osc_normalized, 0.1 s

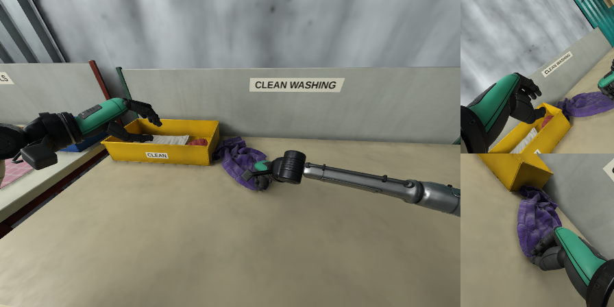R 577 -50 837, 9 4 -99, 95 30 10, 0, tips 15 37 125, 21 51 126, 4 49 125, -13 47 122, -28 49 110. L 513 247 1083, 59 -41 -69, -58 39 -72, 27, tips 15 -26 124, 21 -67 126, 4 -67 126, -12 -68 122, -28 -70 109. Base. Head 6 24. Camera 177 9 1255, 81 9 -57, 10 -100 -2

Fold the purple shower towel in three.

[0.000, 0.000, 0.000, 0.000, 0.000, 0.000, 1.00, 0.000, 0.000, 0.000, 0.000, 0.000, 0.000, 0.000, 0.000, 0.000, 0.000, 0.000, 0.000, 0.000, 0.000, 0.000, 0.000, 0.000, 0.000, 0.000, 0.000, 0.000, 0.45, 0.000, 0.000, 0.000, 0.000, 0.000, 0.000, 0.000, 0.000, 0.000, 0.000, 0.000, 0.000, 0.000, 0.000, 0.000, 0.000, 0.000, 0.000, 0.000, 0.000]
